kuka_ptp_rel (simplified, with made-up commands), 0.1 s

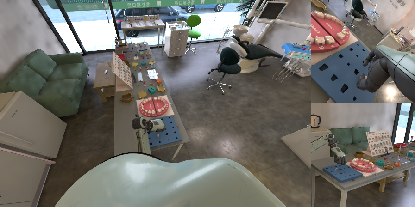R joints 23 -4 118 -37 -102 64, 387 -257 45, -1 0 -100, -15 -99 0, 16, tips 22 32 129, 23 80 130, 8 52 89, -13 48 80. Torso joints 739. Base. Head -35 52. Camera 92 -43 835, 51 -35 -78, -57 -82 0

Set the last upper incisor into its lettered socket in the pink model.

PTP_REL {A1 -0.03, A2 -0.50, A3 -0.22, A4 -0.56, A5 -1.55, A6 3.48}
GRIP(15.6)
